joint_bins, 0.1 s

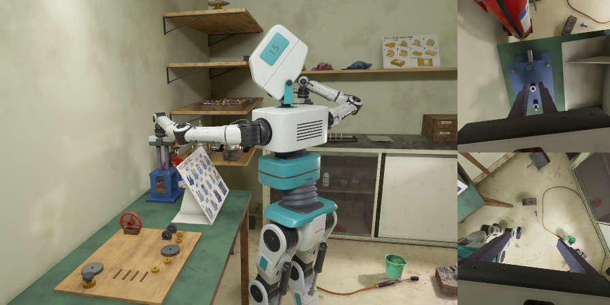R joints 168 83 -135 118 -66 115 -143, 300 -400 339, 0 0 -100, 0 -100 0, 128. L joints 85 29 -69 41 -107 99 -38, 625 340 174, 0 0 -100, -75 -66 0, 27. Torso joints 389. Base. Camera -910 1092 659, 77 -60 -24, -62 -79 -2

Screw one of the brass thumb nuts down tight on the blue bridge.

128 128 128 128 128 128 128 255 131 132 128 137 127 133 139 53 128 128 128 128
